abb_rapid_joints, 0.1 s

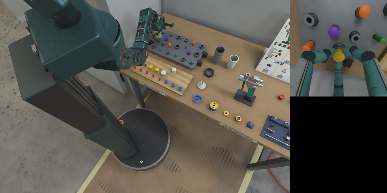R joints -48 30 74 -24 -71 -142, 457 356 44, 2 1 -100, -98 -20 -2, 17, tips 0 -16 152, 15 9 151, -15 9 151. Torso joints 681. Base. Camera 44 -425 981, 11 43 -90, 86 -49 -13
MoveAbsJ [-48.1,29.7,74.1,-24.3,-70.7,-142.0], vmax, fine, tool0;
g_MoveTo 17.3;
Set_thumb [0.0,-16.2,152.0];
Set_index [15.0,8.6,151.4];
Set_middle [-15.1,8.7,151.1];
Set_torso [681.1];
Set_base [0.0,0.0,0.0];

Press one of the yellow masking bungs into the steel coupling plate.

MoveAbsJ [-48.1,29.7,74.4,-24.0,-71.8,-142.4], vmax, fine, tool0;
g_MoveTo 17.6;
Set_thumb [0.0,12.4,134.5];
Set_index [-18.5,-10.8,125.4];
Set_middle [16.9,-9.8,126.1];
Set_torso [679.9];
